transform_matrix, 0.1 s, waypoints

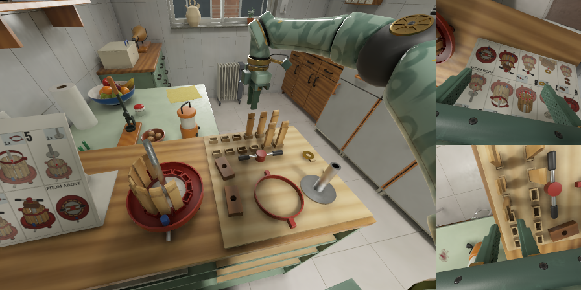R 637 -279 1033, 0 0 -100, -100 8 0, 28. L 383 356 1142, 17 0 -99, 0 100 0, 110. Base. Head -16 43. Camera 171 -22 1317, 70 -20 -69, -27 -96 0
right matrix: -0.081 -0.997 -0.002 0.637 -0.997 0.081 0.000 -0.279 0.000 0.002 -1.000 1.033; gripper: 0.028
left matrix: -0.985 0.000 0.171 0.383 0.001 1.000 0.002 0.356 -0.171 0.002 -0.985 1.142; gripper: 0.110
base: 0.000 0.000 0.000
head: -0.271 0.755

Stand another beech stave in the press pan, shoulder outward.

right matrix: -0.079 -0.997 0.003 0.640 -0.997 0.079 -0.005 -0.286 0.004 -0.003 -1.000 1.019
left matrix: -0.987 0.000 0.160 0.382 0.000 1.000 -0.002 0.356 -0.160 -0.002 -0.987 1.142
head: -0.267 0.756
